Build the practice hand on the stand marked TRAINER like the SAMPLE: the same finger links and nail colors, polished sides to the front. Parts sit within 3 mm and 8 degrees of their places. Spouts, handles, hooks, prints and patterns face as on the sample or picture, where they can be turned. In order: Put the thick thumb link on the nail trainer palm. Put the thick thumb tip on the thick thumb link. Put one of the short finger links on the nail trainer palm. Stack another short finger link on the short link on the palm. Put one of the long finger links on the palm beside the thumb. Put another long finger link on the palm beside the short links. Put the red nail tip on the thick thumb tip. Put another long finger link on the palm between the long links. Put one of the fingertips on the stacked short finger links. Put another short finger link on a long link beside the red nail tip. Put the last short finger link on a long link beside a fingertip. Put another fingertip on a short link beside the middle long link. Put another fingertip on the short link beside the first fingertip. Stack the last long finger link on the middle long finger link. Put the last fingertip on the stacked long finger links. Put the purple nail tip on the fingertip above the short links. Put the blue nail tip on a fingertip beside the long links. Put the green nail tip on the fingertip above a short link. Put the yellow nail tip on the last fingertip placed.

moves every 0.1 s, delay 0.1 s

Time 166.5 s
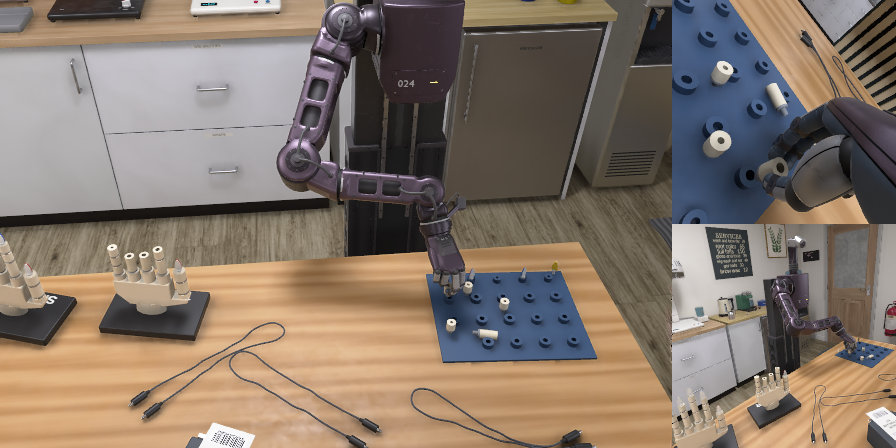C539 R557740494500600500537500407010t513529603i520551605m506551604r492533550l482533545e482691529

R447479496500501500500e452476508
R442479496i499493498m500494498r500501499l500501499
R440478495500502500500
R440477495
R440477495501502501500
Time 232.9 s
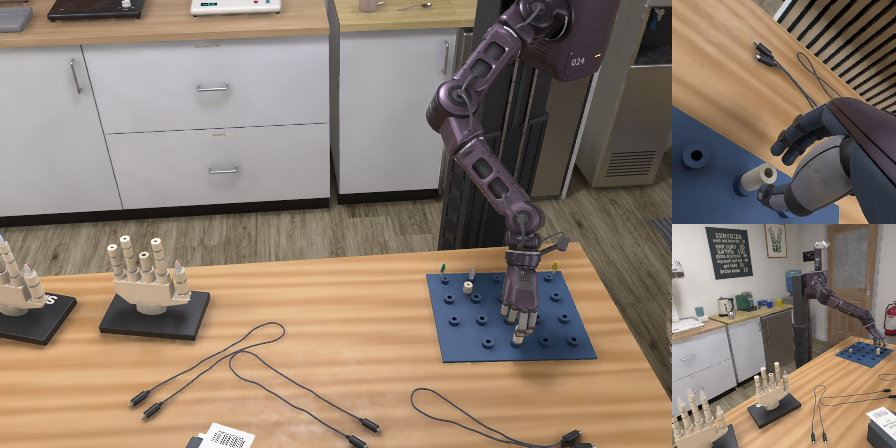C539 R588739465500600500489500401020t513523605i520556605m505556606r492533556l482533550e558664540

R501508501t501509497i500496499m500496498r500500498l500500498
Rt502514495i499494498m500495497
R501501501t502515495i499492497m500493497r500500497l501500498
Rl501501498
Ri499492497r500500498
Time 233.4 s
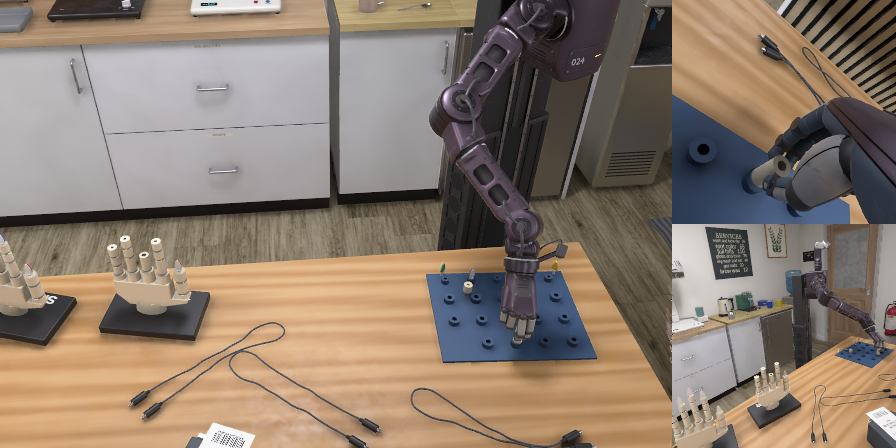C539 R589742465500600500489500401010t513529604i520552605m505551604r492533554l482533548e560666539

R501500500r500500498l500500498
R501493500r500500498l500500498
R502485500
R503475499500497500500r500500498l500500498
R505469498500494500500
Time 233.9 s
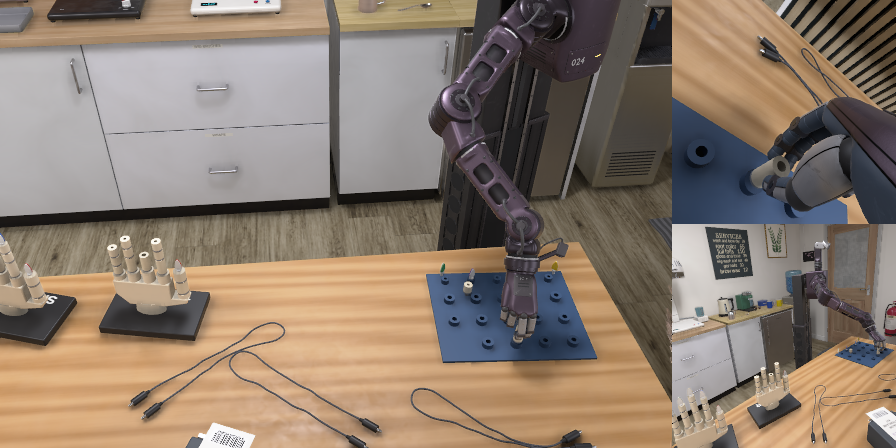C539 R589740465500600500489500401010t513528604i520551605m506550604r492533551l482534545e559665539

R509459495500489500500
R513450492499485500500r500501498l500501499
R515442490499482500500
R516439490500481500500
R516437489501480500500
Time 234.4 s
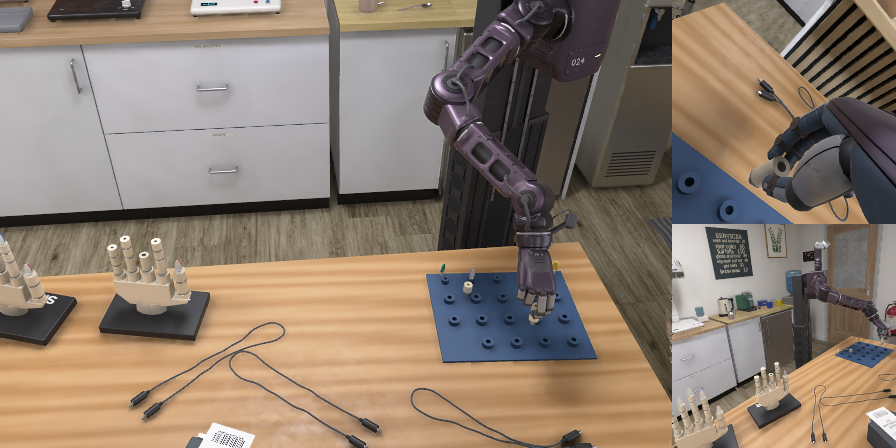C539 R593721462500600499507499400010t513528604i520551605m506551604r492534548l482534544e556658540

R516438489501480500500
R516441490501481500500e509482491
R516445491500482500500e512483489
R513452493500484500500t503514495m499494498r500501499l500501499e513486489
R511460494500486500500
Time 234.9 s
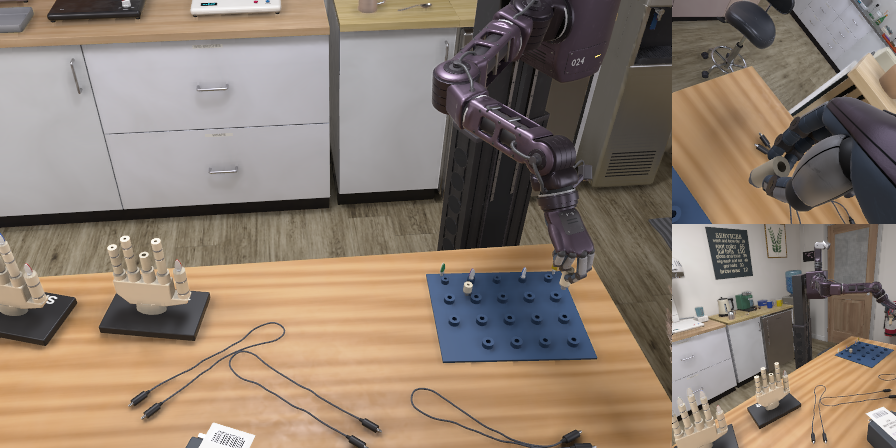C539 R600693457500600500537500407010t513528604i520551605m506551604r492534548l482535543e558649536

R508470496500490500500
R506479498499493500500
R503488500
R502495501
hold
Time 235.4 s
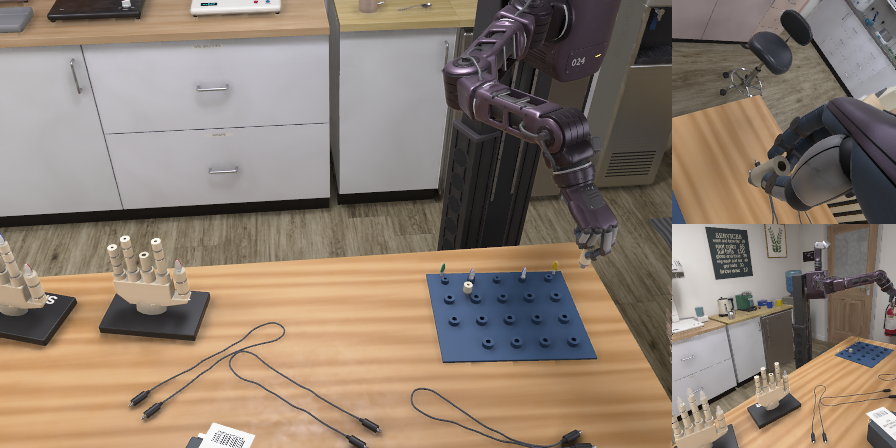C539 R603680454500600500551500414009t514529604i520552605m505550604r492535547l482536543e563646533

Rt500513496r499501500
hold
B500497497
B499489489
B498478476
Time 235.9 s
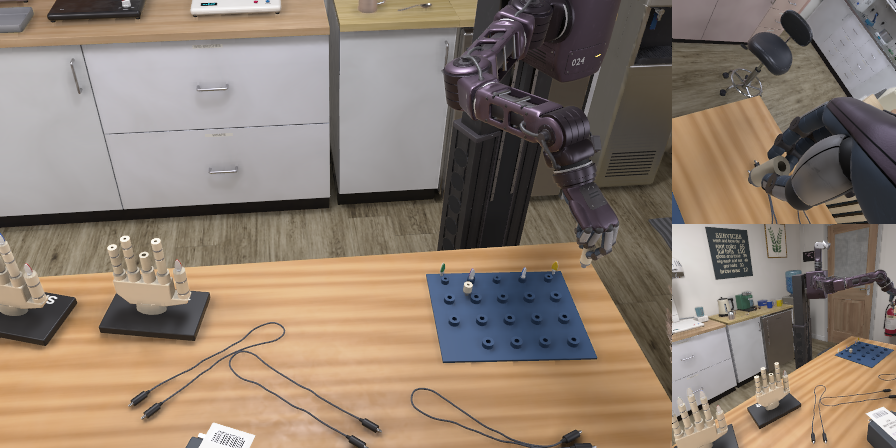C539 R603680454500600500551500414009t514529604i520552605m505550604r491536547l482536542e562646533

B497466464
B496457454
B495450447
B494447443
B494446443
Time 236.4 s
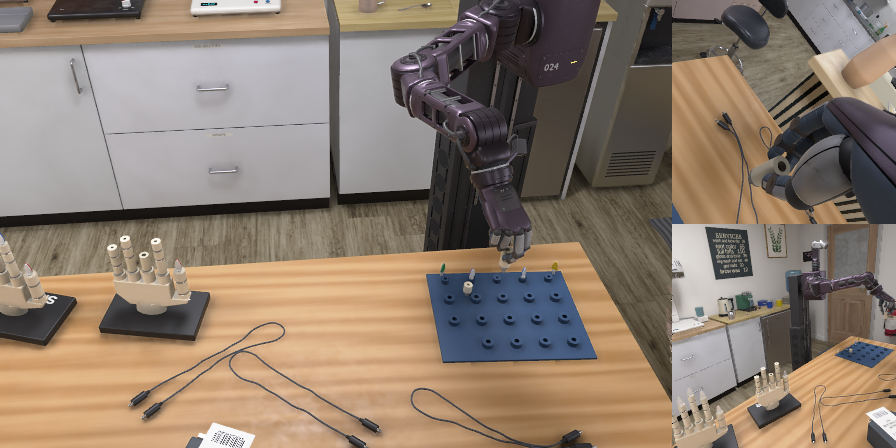C539 R563680452500600500539500408009t514529604i520552605m505550604r491536547l481536542e533646536

B494450446
B495456452
B496464461
B498475473
B499486485
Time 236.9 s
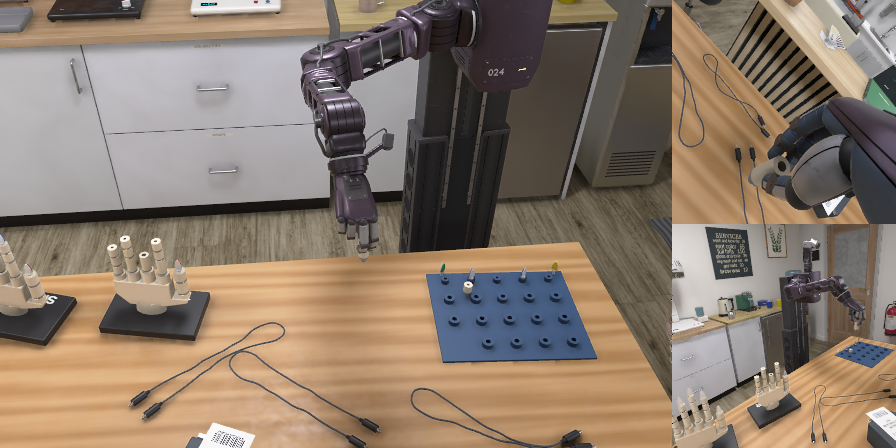C539 R508680459500600500522500402009t514529604i520552605m505550604r491536547l481536542e494646547

B501493492
B503489488
B506478476
Rt499512496i498491498m500494497 B509465463
B511456453
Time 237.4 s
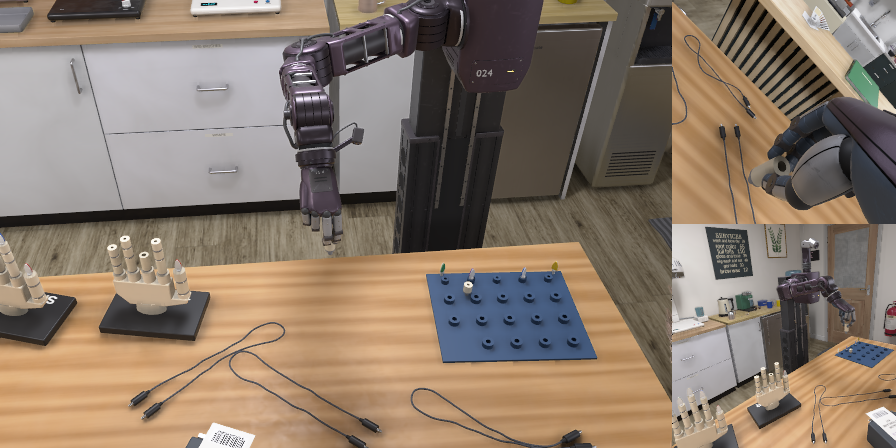C539 R494679462499600500517500401009t514529604i520552605m505550604r491536547l481536542e483646550

B512449446
B512446443
B512447443
B511450446
B510457453
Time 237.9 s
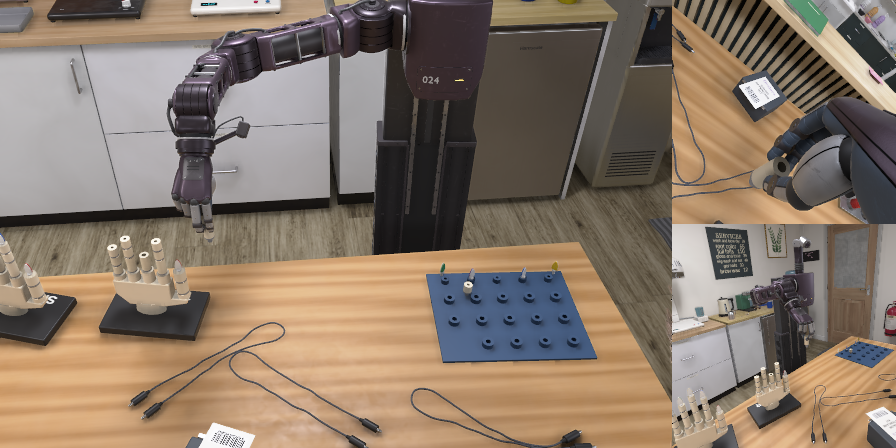C539 R439680473500600500498500400009t512529604i520551605m505550604r491536547l481536542e447646562

B508464462
Rt502513496i498492497 B506476473
B503488486
hold
hold
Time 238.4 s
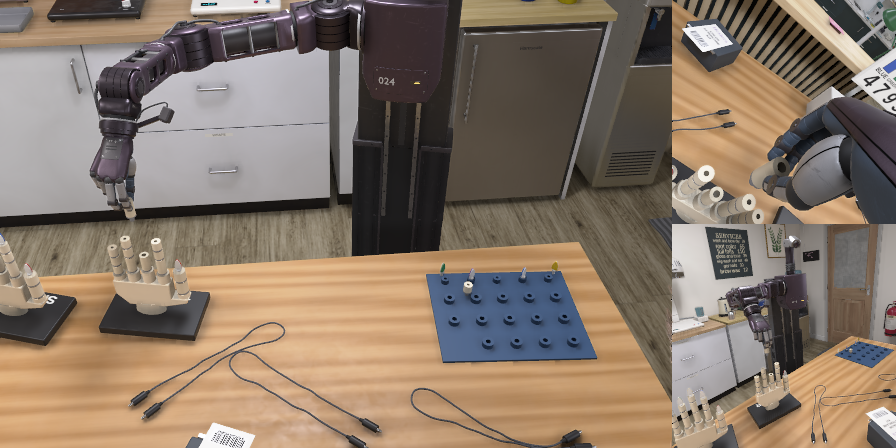C539 R406680486500600500485500401010t512528604i520551605m505550604r491536547l481536542e426646573

hold
hold
hold
hold
hold
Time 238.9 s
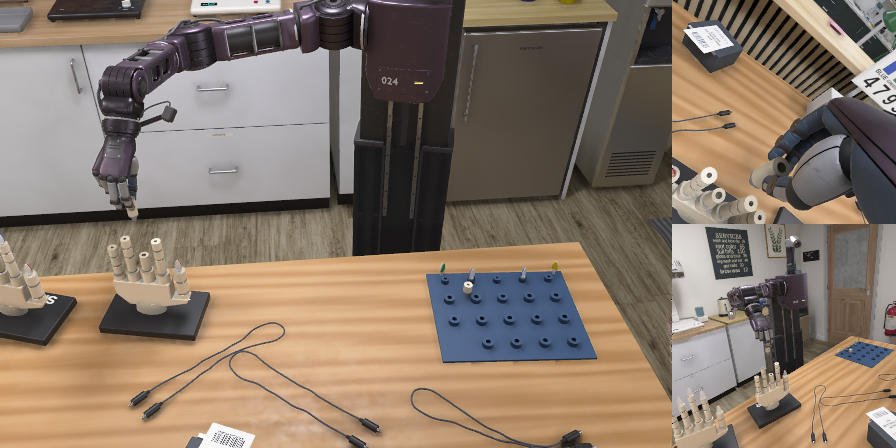C539 R408680486500600500486500401010t513528604i519551605m505550604r491536547l481536542e426646573

hold
hold
hold
R501506501
R501513501
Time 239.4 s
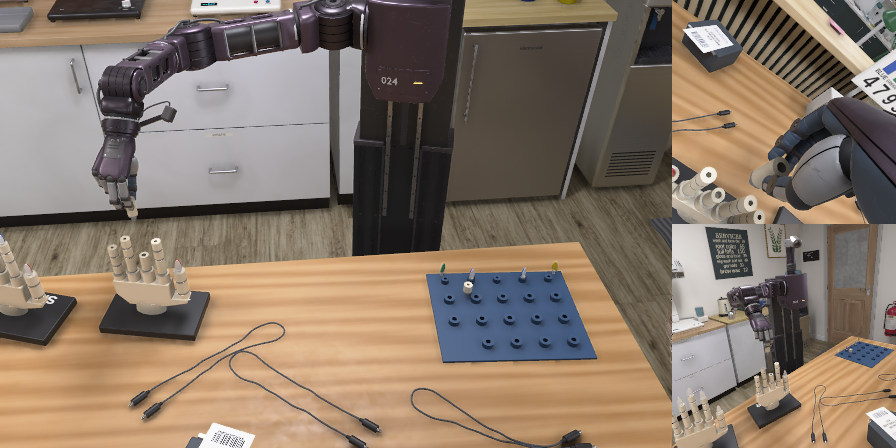C539 R408680486500600500486500401010t513528604i519551605m505550604r491536547l481536542e426646573

R501523501
R501528500
R501529500
R502526500
R502520501
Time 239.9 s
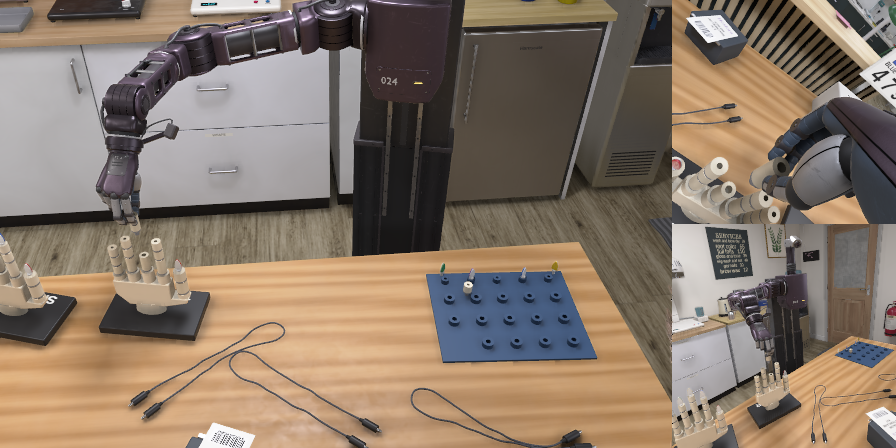C539 R408690485500600500486500401010t513528604i519551605m505550604r491536547l481536542e426650573

R502514501
R501508501
hold
hold
hold
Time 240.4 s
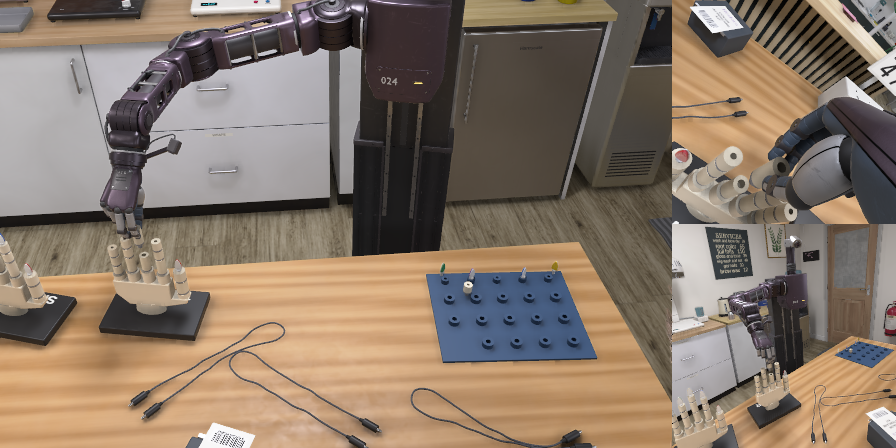C539 R408696485500600500486500401010t513528604i519551605m505550604r491536547l481536542e426652573

R503504501
R503509502499500499500
R503511502
R502509501
R502506500
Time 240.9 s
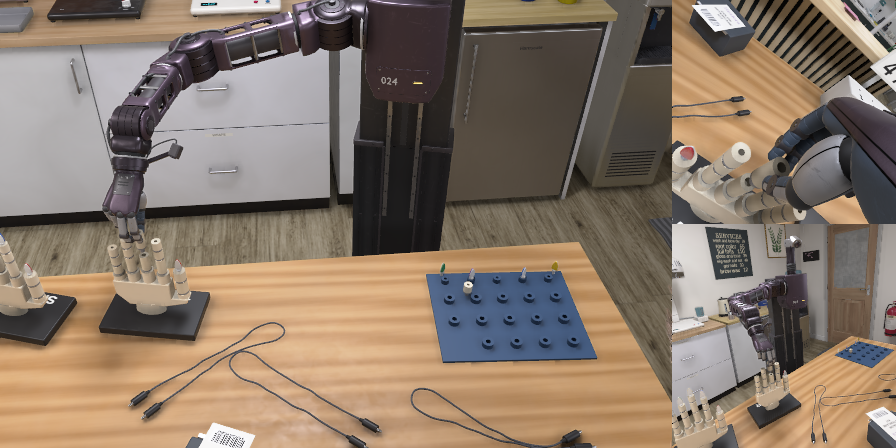C539 R408700486501600499486499401010t513528604i519551605m505550604r491536547l481536542e426653574

R502505500
R502504500
R501504501
R501503501
hold
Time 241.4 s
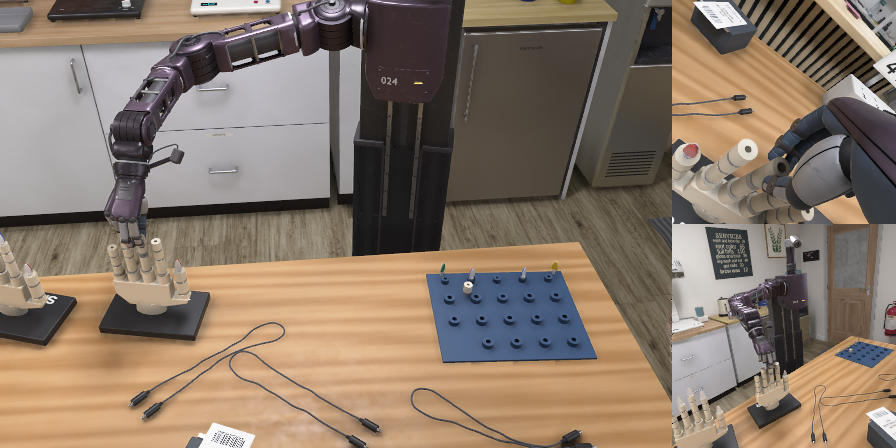C539 R408702485501600499486499401010t513528604i519551605m505550604r491536547l481536542e426654574

hold
R502503501
R502505501
R501506501
R501506500
R501506500
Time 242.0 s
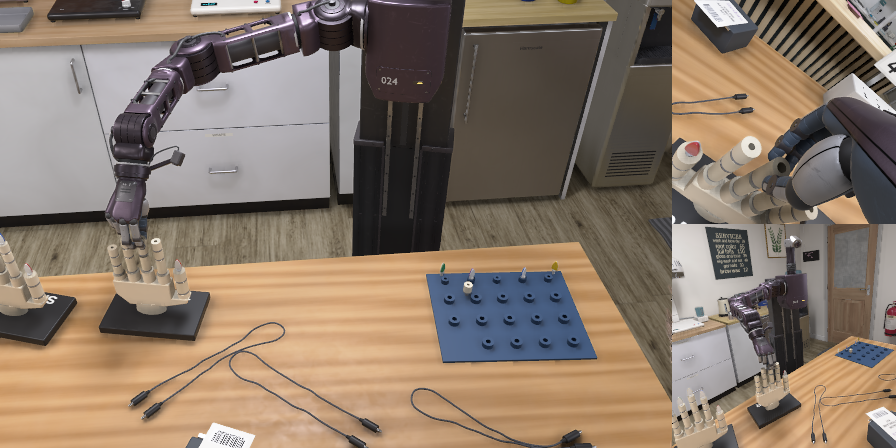C539 R408703486501600499486499401010t513528604i519551605m505550604r491536547l481536542e426655574

R502506500
R501505501
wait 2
R501503501t500510497i499494498m500496499
R501501501t500503499i500498499m500499499
R501500500t500499500i500501500m500501500
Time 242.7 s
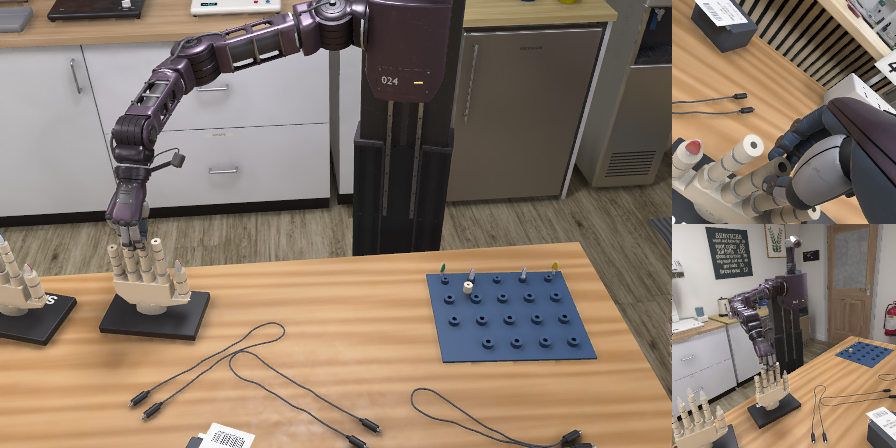C539 R408704486501600498485498401010t513528604i519551605m505550604r491536547l481536542e426655574

R501498500t500497500i500503500m500503500
R502492500t500495500i500505500m500505500
R504484501t500487500i500512500m500514501r500500503l500499503
R514479503501500500500t500489500i500510500m500511501r500499503l501498504
R526479505t500493500i500506500r500498506l501497504
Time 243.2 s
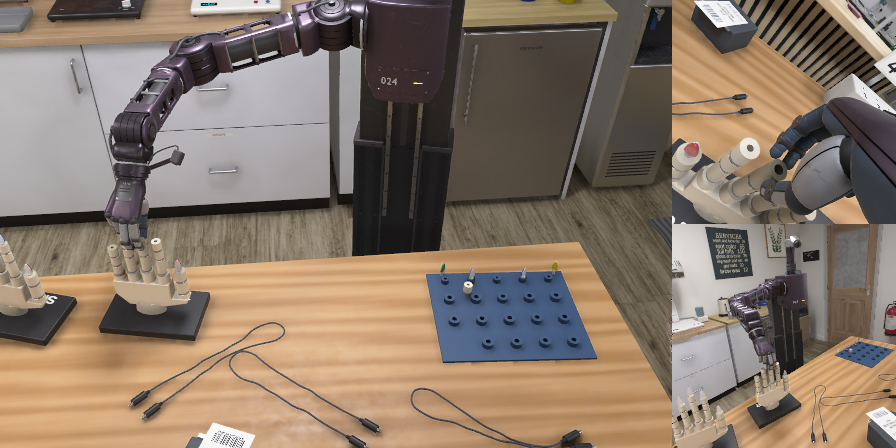C539 R409702485501600499486499401022t512522604i520558605m505556604r491536547l481535543e426654574

R543485507502499500500r500499503l501499504
R554493509502497500500m501500500r500500503l500500503e496492512
R562501509501495500500r500500502e498497506
R563507509501493500500e499500504
R564513508500491500500r500500502l500500501
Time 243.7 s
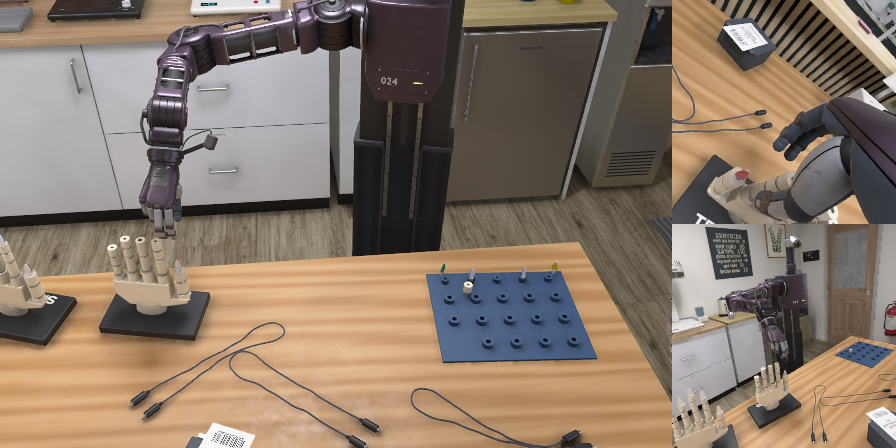C539 R427696489501600501488501401036t512515604i520564605m505563605r491534553l482533549e425651578

R564516507500489500500
R562519506499487499500r500500501
R562521506499486499500
R561523506499486499500
R562523506499486500500
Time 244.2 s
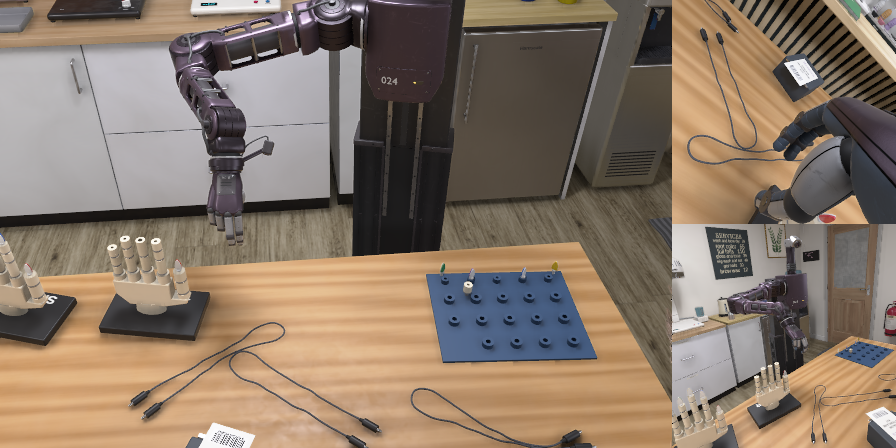C539 R456704492500600501506501400036t512515604i520564605m506563605r491534555l482533550e426655576

R561523505499486500500e511516479
R562523505499486500500e513517477
R561522504499487499500e515516475
R562522504499487499500
R561520504499488500500
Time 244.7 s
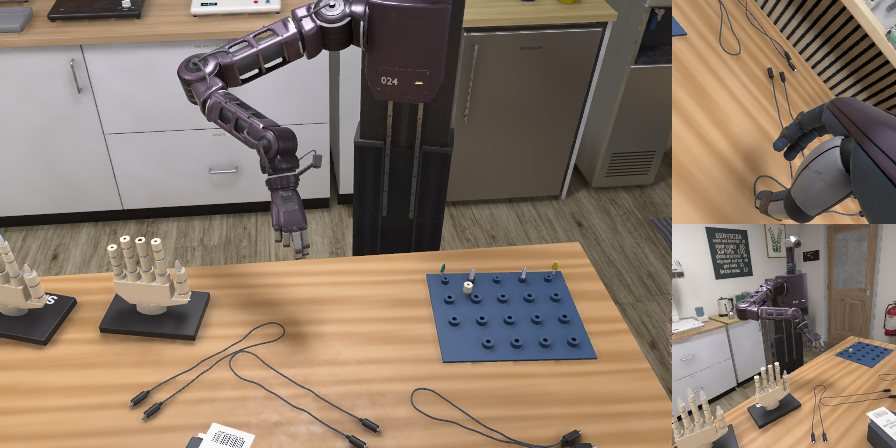C539 R484715494501600499528499404036t512515604i520564605m506563605r491534555l482533550e431663565

R562520505499489500500
R562519504499490500500
R561519504500490500500
R562518504500490500500
R563517504500490500500e539520473
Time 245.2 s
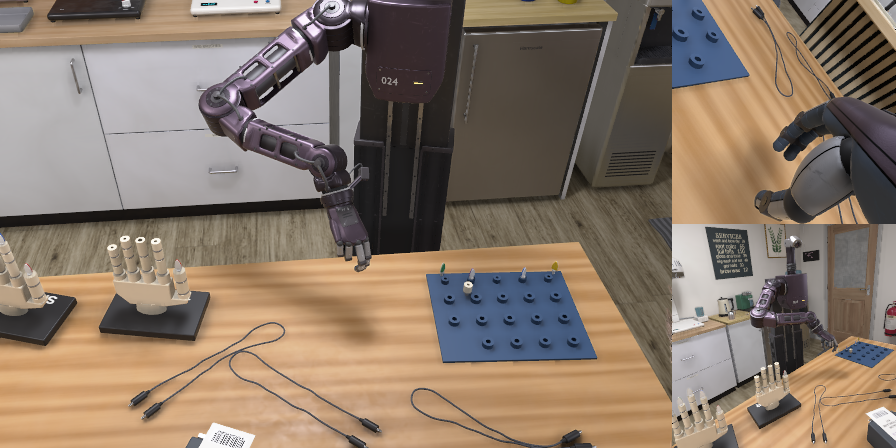C539 R512724495501600498544498410036t512515604i520564605m506563605r491534555l482533550e444674552

R563516504500491500500e542518474
R563516504500491500500e545517476
R563516505500492500500e548517479
R562516504500492500500e550515481
R561515504500493501500
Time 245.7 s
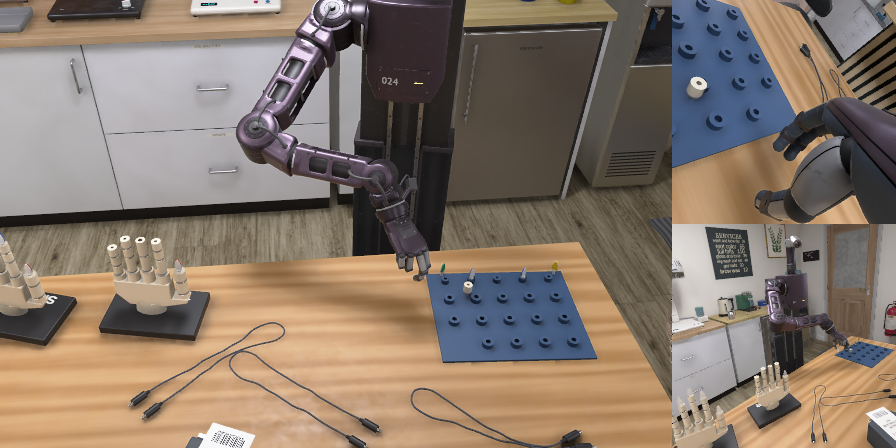C539 R541732497501600499557499418036t512515604i520564605m506563605r491534555l482533550e464682540

R556514504501494501500
R549511504501495500500
R539510503500495500500
R527509502
R516509502
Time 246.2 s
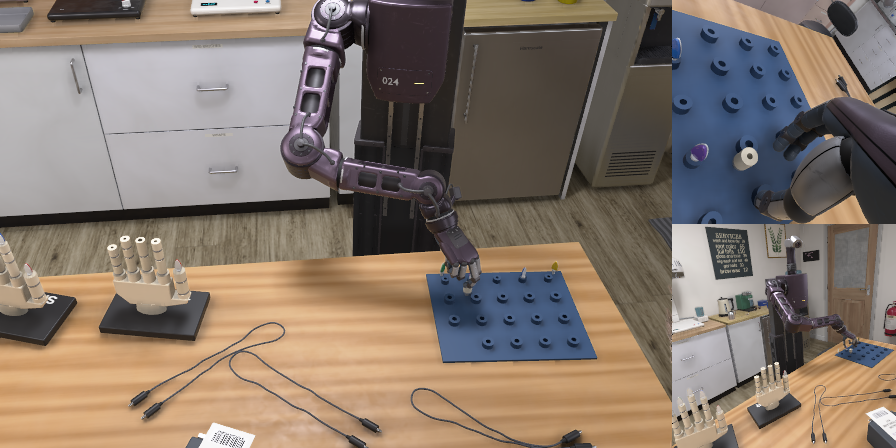C539 R566738498500600500565500424036t512515604i520564605m506563605r491534555l482533550e485687535

R507506501
hold
hold
hold
hold
R500506501t500506500i500494500m500494500
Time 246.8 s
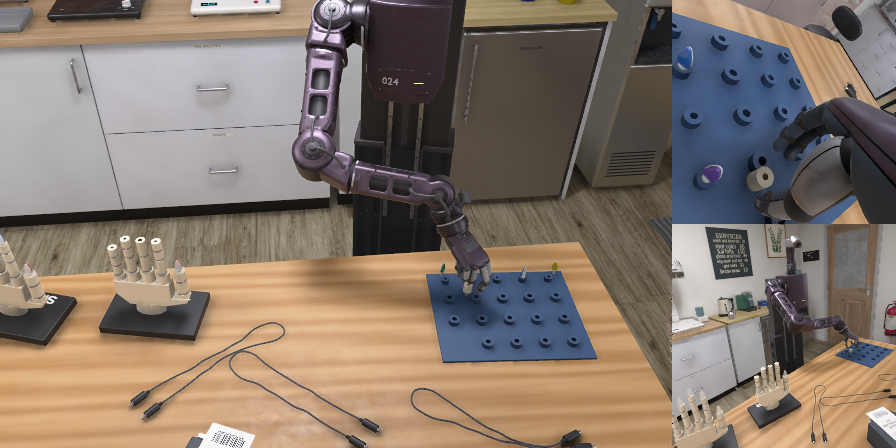C539 R570741499500600500566500425036t512515604i520564605m506563605r491534555l482533550e490689535

R500512502t500512500i500488500m500488500
R500516502t500512500i500488500m500488500
R501513501t500506500i500494500m500495500
R501508501t501505499i500497499m499498499
Rt501510497i499495498m499496498r500500498l501500498
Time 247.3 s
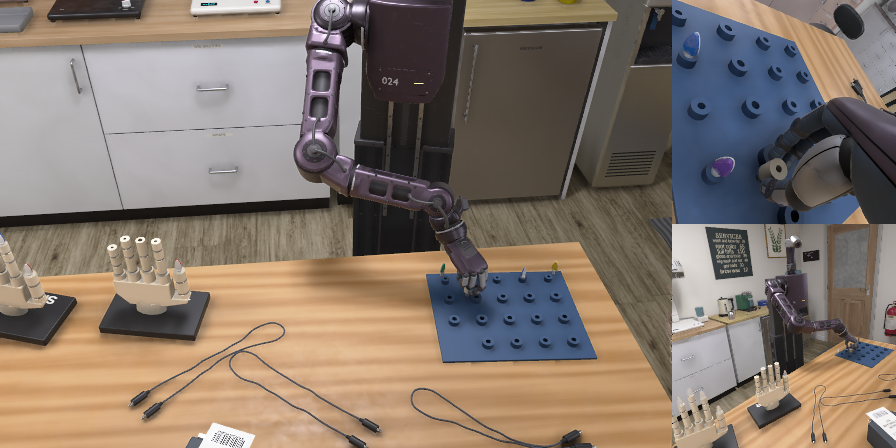C539 R570746499500600500566500425014t512526605i520552605m506552605r491534555l482533550e490691537

Rt502515494i499492497m499493497
Rt501514495r500500498
Rm500493498r500500498l501500498
R500499500t501512496r500500498
R501493500m500494498r500500498l500500498e498493496
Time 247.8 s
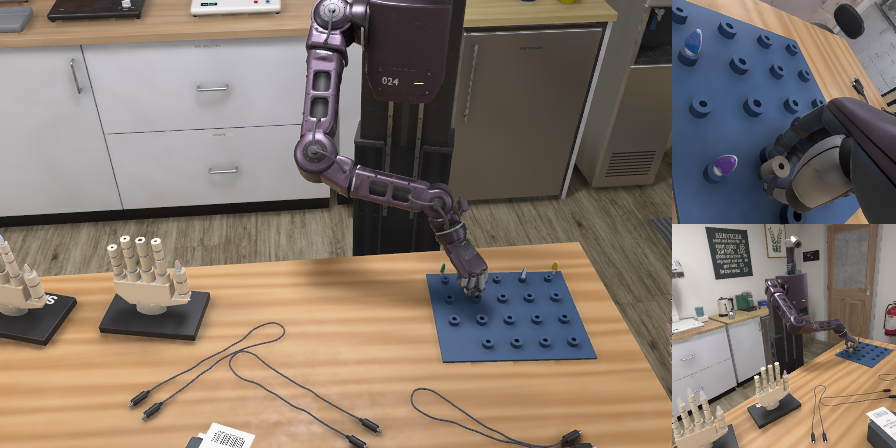C539 R570746499500600500566500425010t512528603i520552605m505551604r491534552l482533547e490691537

R499486500t501510497i499493498m500496498r500500498l500500498
R491482500500501500500t501508498i499494499m500497499r500500498
R479483499500503500500r500500498l500500498
R464482498500505500500i499495498r500501498
R452480497500507500500r500501498l500501498
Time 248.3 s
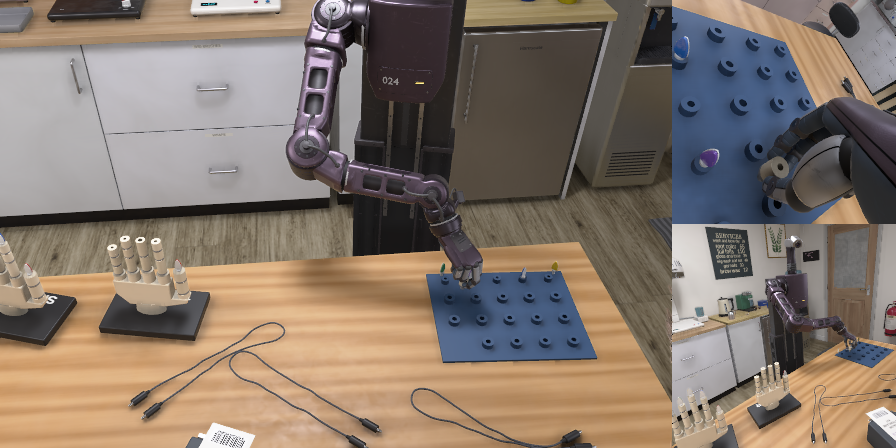C539 R565740499500600500564500423011t512528604i520551605m505551605r492534549l482533544e486688536

R444478497500509500500t501510497i499495498m500496498
R440478497500510500500t501511496i499494498m500495497r500501499e450484511
R439478496500510501500t502513496i498493498m500494497r500501499l500501500
R439477496500510501500
R440477496501510500500t502514495i498491497r500501499
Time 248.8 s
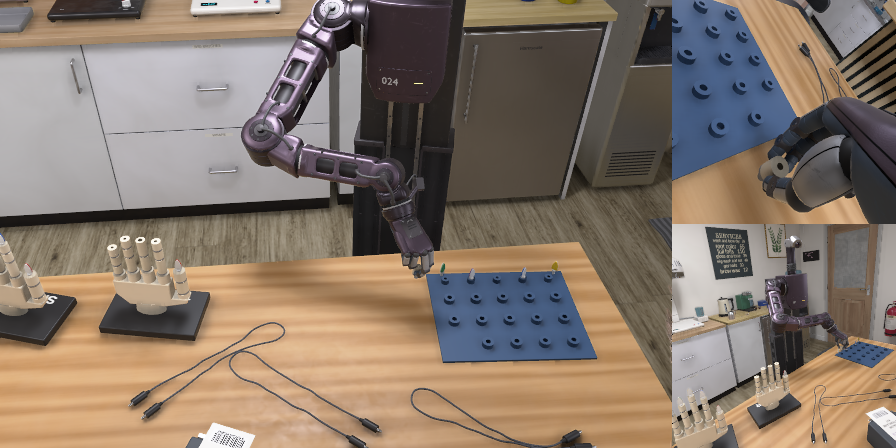C539 R538730497500600499553499415010t512528604i520552605m505550604r492536547l482535543e464682540

R439478496501511500500
R440478496501511500500
R440478496500511501500t500508497i499493498m500497499e462475526
R441477497500511501500t500508498e466474526
R440477497500512501500e468474528
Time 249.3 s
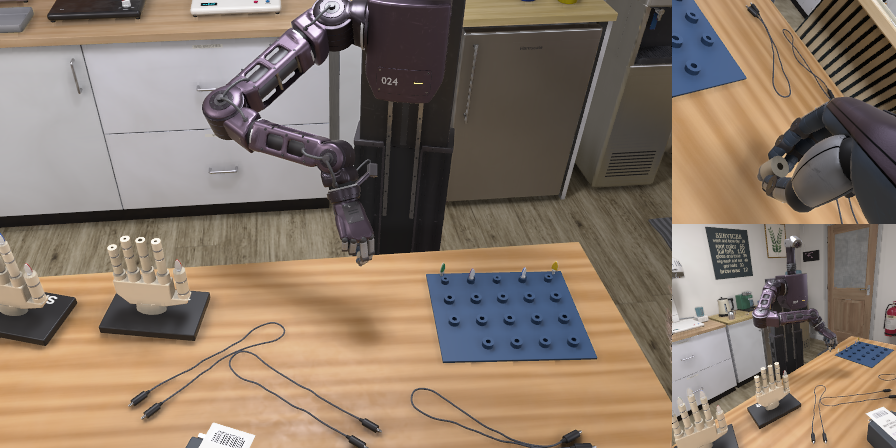C539 R509720495500600500537500407010t513528604i519552605m505550604r492536547l482535543e445673551

R440476497501513500500
R440477496501514500500
R440478495501512500500
R439480495500510501500
R438480494500507501500
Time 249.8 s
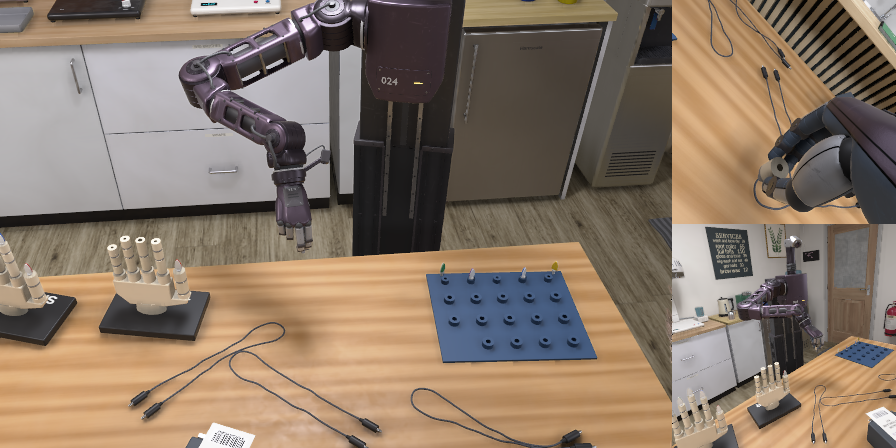C539 R481709493500600501518501402011t512527604i519551605m505550604r492536547l482535543e432662564

R438481494500505501500t501511497
R438481493500504500500t501512496m500496499
R439483493500504500500t501514495i499492497m500495498
R439483493499504501500m500494498
R439483494499503501500t502514495
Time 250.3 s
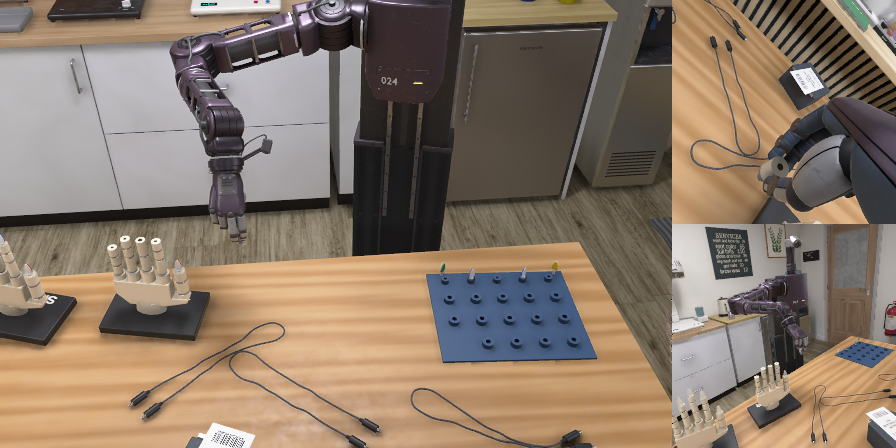C539 R451701490500600501510501400010t512528604i519551605m505550605r492536547l482535543e426655575

R438482494499503501500e497488505
R438482494500503500500e499490501
R442483494500503501500
R446485494500503501500
R454488495
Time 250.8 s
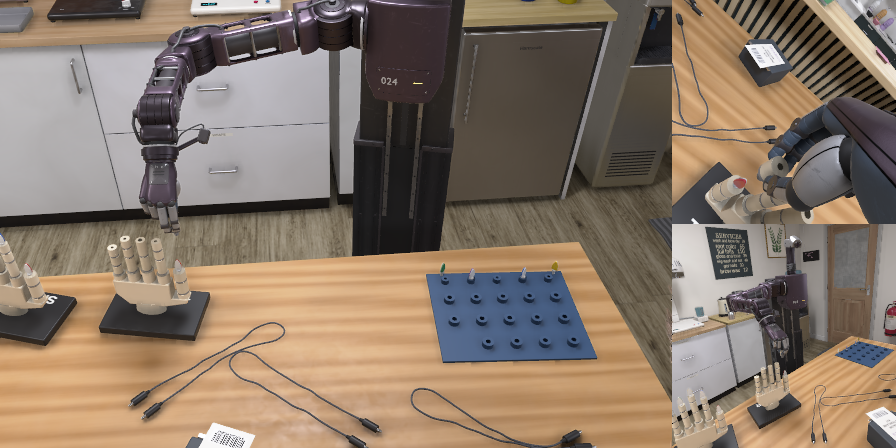C539 R423693487500600500505500400010t512528604i520551605m505550605r492536547l482535543e425651576

R463491496499502500500
R475497498
R487501499
R495503500
Rt501508497i499494498m500496498
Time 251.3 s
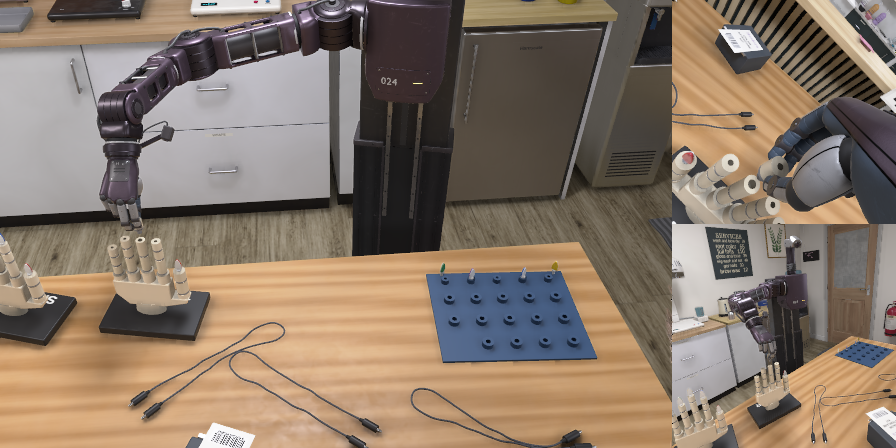C539 R409691485500600500503500400010t512528604i520551605m505550605r492536547l482535543e427651572

hold
hold
hold
R501504502499500500500
R500508503
R500509503499500499500
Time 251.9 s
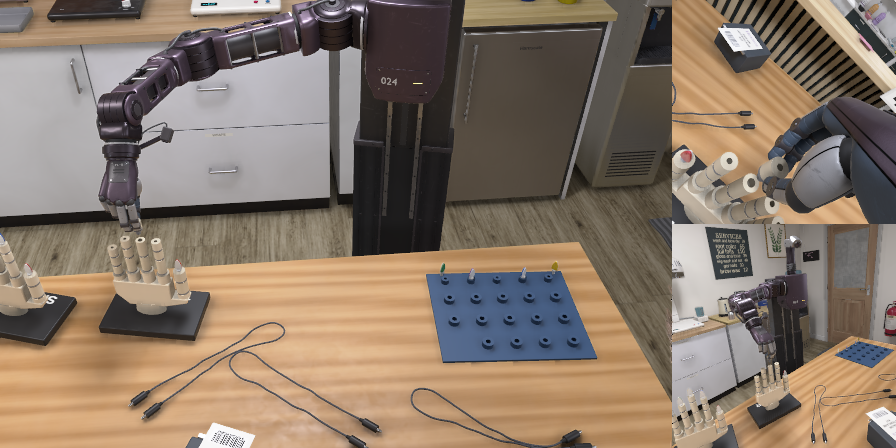C539 R408692485500600499503499400010t512527604i520551605m505550604r492536547l482535543e427651572

R501507502499500499500
R501505501
R502505501
R502504501
R502504501
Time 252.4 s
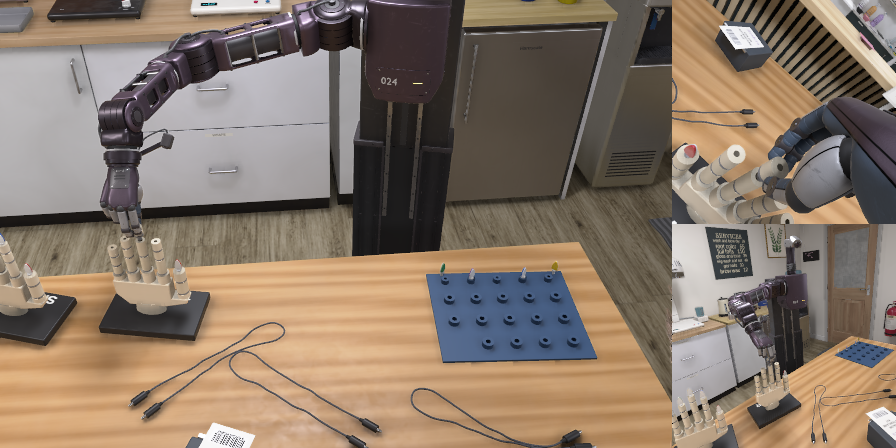C539 R408696486501600498503498400010t512527604i520551605m505550604r492536547l482535543e426653573

R501503501
Rt502511497i499494498
Rt502513496i499493498m500495498
Rt502514496i499492498
hold
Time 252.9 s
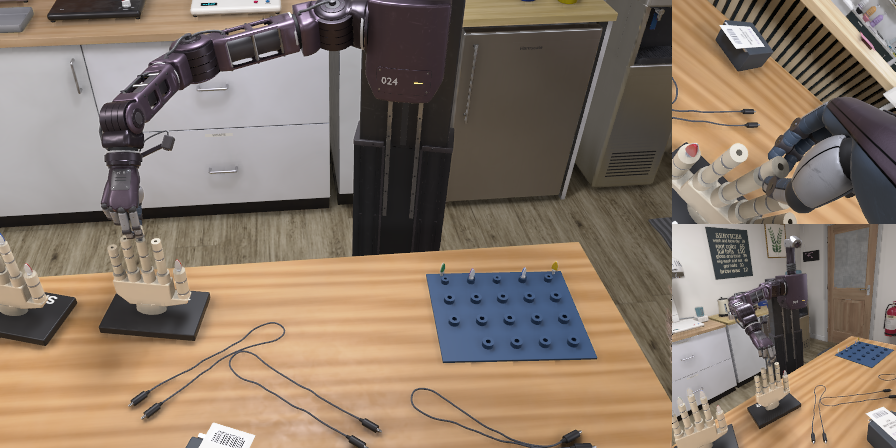C539 R408697486501600498503498400010t512528604i520551605m506550604r492536547l482535543e427653573

R501503500
R501506500
R501509500
R501510500
R501511500
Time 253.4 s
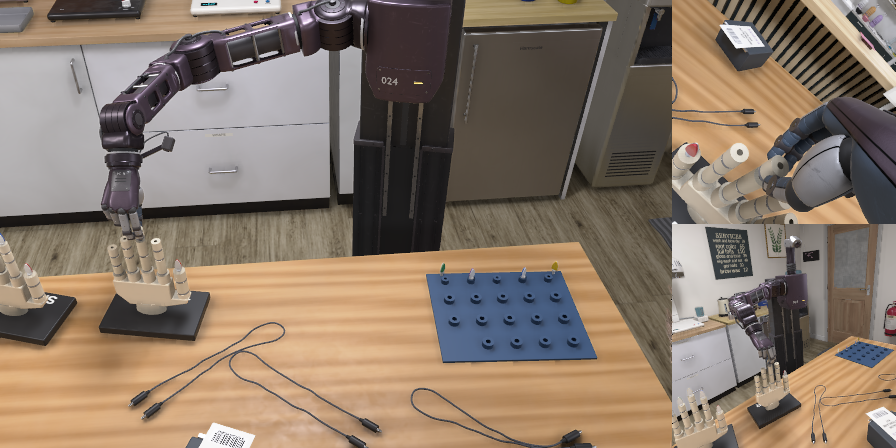C539 R408697485501600497503497400010t513528604i520551605m506550604r492536547l482535543e427654572

R500512500
hold
R500510500
hold
hold
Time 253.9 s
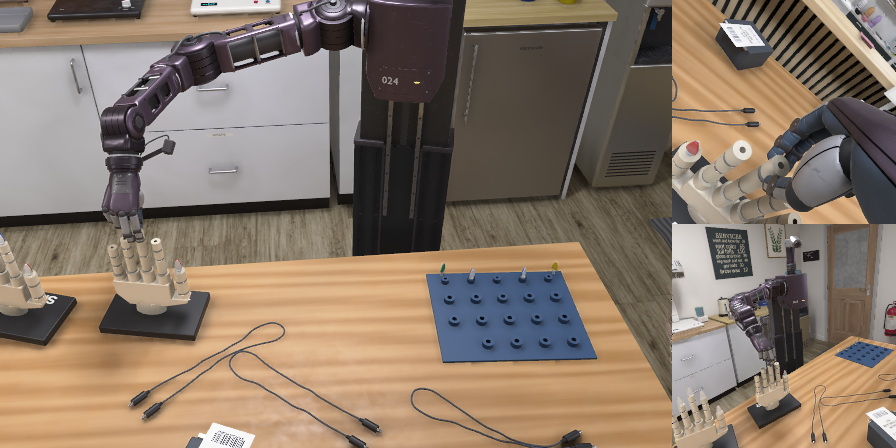C539 R408699485501600497503497400009t513528604i520551605m506550604r492536547l482535543e427654572

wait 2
R501504500t501507498i499496499m500497499
R501501500t500501500i500499500m500499500
R501500500t500498500i500502500m500502500
R501499500t500496500i500504500m500504500
R501495501t500490500i500512500m500512500r500500501l500500501
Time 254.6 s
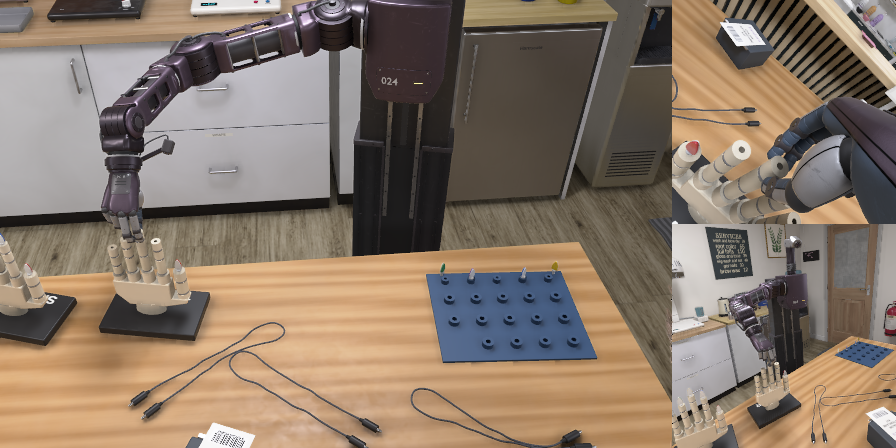C539 R408699485501600498503498400013t513526604i520552605m506551604r492536547l482535543e427654572

R502489501t500488500i500512499m500512500r500497503l501498504
R502483501t500492501i500508500m500508501r500499504l500499503
R502481501t500497500i500502500r500497504l501498504
R501483501r500500505l500499503
R501488500m499500500l501499503
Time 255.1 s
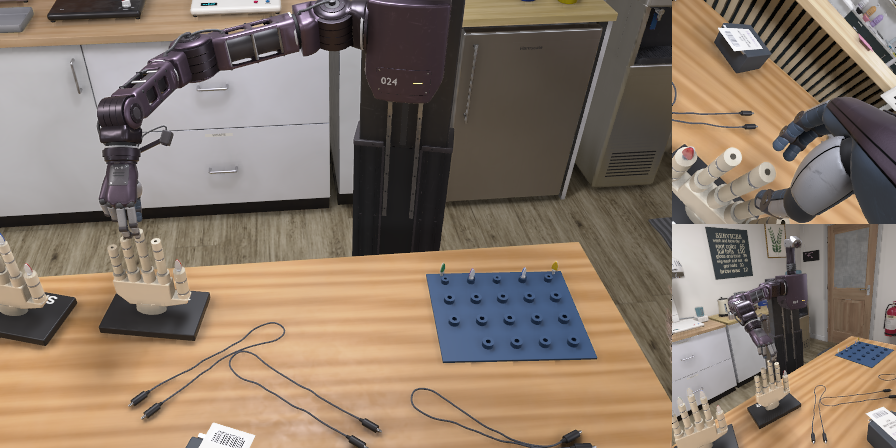C539 R408693485501600498503498400035t512516604i520564605m506563605r492534551l482533547e427652572

R501493500
Rr500500502l500500501
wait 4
R502500501
hold
hold
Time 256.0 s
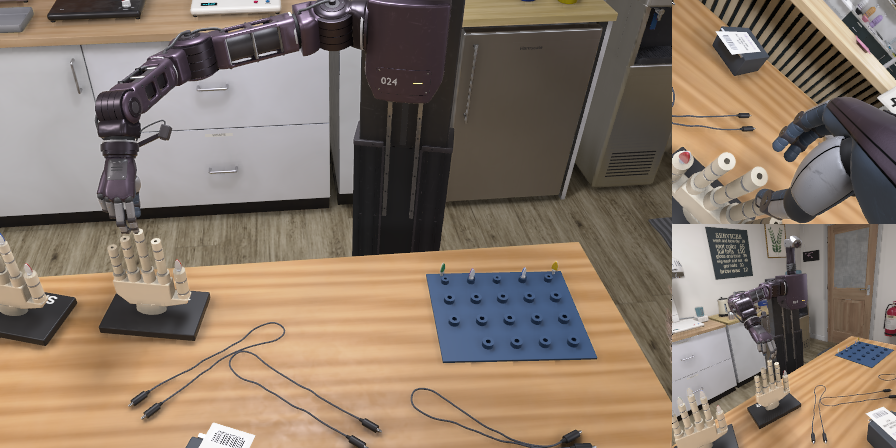C539 R408691485501600498503498400034t512516604i520563605m505563605r492534556l482533550e427651572

R502499501
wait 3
Rt500497501i499504501m500497498
Rt500489502i497512502m499486490
Rt500480501i496520500m499475473
Rt500478498i495520497m500479465
Rt500484497i495514497m501488472
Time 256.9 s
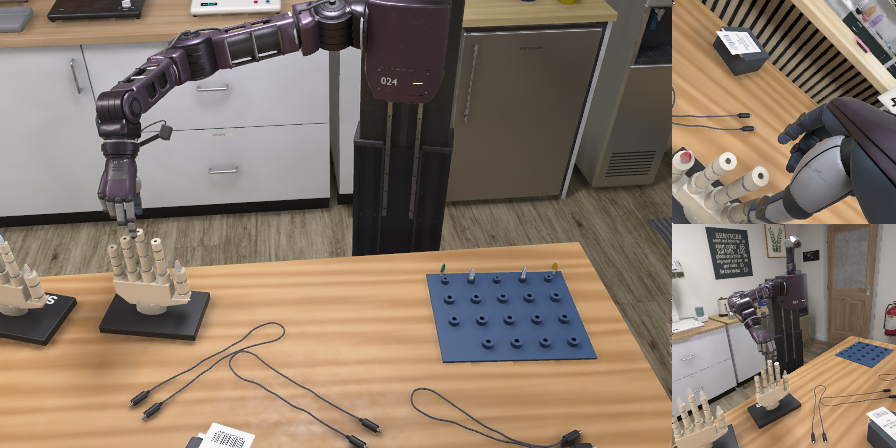C539 R408691485501600498503498400047t512501606i517579607m504542587r492534556l482533550e426651572

Rm501497486
Rm501498494
Rm500500496
hold
Rm500501498
